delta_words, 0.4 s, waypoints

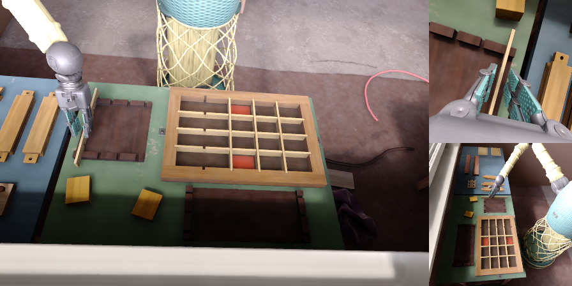R -341 785 491, 0 93 -36, -100 0 0, 26. Camera 836, 9 86 51, 99 -10 0

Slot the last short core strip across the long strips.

R down 9 tipaway 0 close 10
